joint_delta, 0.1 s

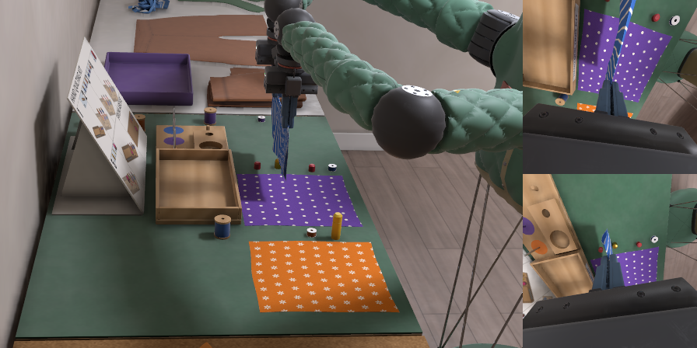R joints 107 61 -99 124 99 -89 -21, 626 -272 183, 0 1 -100, -99 12 0, 2. L joints 98 23 -90 110 -82 91 -9, 648 -83 183, 0 0 -100, -99 12 0, 2. Torso joints 564. Camera 1134 1622 891, -22 -88 -43, -97 22 6

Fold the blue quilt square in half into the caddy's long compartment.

R495475505490502503515499 L500520501503500504483498
